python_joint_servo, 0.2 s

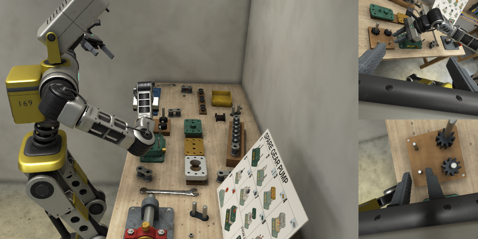R joints 57 8 -70 100 -124 75 6, 390 132 96, 13 51 -85, 97 -25 0, 26. L joints -23 50 85 143 -47 92 14, 220 272 349, 54 -70 -47, -59 -71 37, 110. Torso joints 420. Base. Camera 169 -1272 826, 23 85 -47, 97 -24 2
right.servo_j([0.993, 0.148, -1.229, 1.748, -2.167, 1.315, 0.097])
right.gripper.move(0.026)
left.servo_j([-0.396, 0.879, 1.491, 2.497, -0.816, 1.598, 0.249])
left.gripper.move(0.110)
torso.move(0.420)
base.move(0.000, 0.000, 0.000)

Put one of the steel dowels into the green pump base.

right.servo_j([0.986, 0.146, -1.234, 1.740, -2.173, 1.307, 0.093])
